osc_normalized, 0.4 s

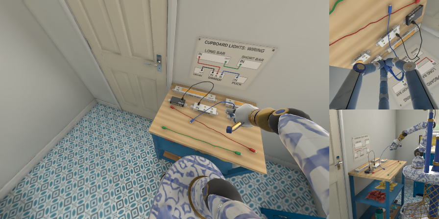R 408 -10 226, 62 20 -76, 67 39 64, 7, tips 0 -8 145, 13 5 146, -11 5 145. Base. Camera 8 179 660, 55 22 -80, 37 -93 0

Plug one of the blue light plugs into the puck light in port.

[0.270, -0.356, -0.371, 0.010, -0.001, 0.010, 1.00, 0.000, 0.000, 0.000, 0.000, 0.000, 0.000, 0.000, 0.000, 0.000, 0.000, 0.000, 0.000]
